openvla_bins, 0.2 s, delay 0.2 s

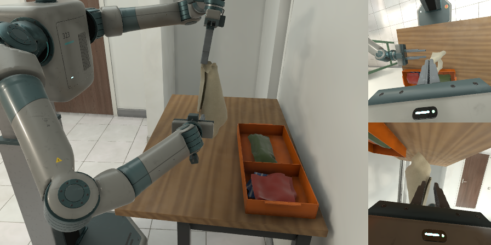R 48 -17 1038, 14 -25 96, -99 -6 13, 28. L 72 -221 1019, -16 95 27, 5 -27 96, 2. Base. Camera 625, -1 -89 -45

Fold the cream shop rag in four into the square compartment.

130 123 141 128 128 128 56 128 128 128 128 128 128 0 128 128 128
